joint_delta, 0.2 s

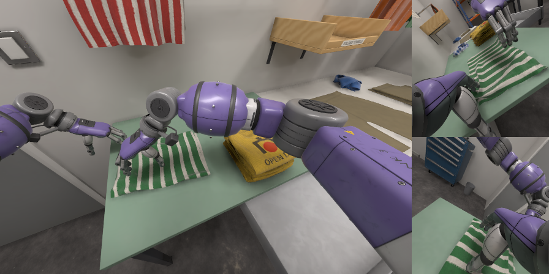R joints 110 5 -86 86 97 -59 -30, 418 186 887, 0 0 -100, -27 96 0, 83, tips 15 -2 125, 21 96 126, 4 96 126, -13 96 122. L joints 90 64 -60 71 112 -73 -72, 532 373 843, 0 0 -100, -36 93 0, 96, tips 15 12 123, 21 -106 124, 4 -106 125, -13 -107 122. Torso joints 367. Base. Head 0 45. Camera 186 0 1249, 71 0 -71, 0 -100 0

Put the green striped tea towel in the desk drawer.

R493532509514510488472499t500501500i500500500m500500500r500500500 L491500501492503503487499t500500501i500500500m500500500r500500500
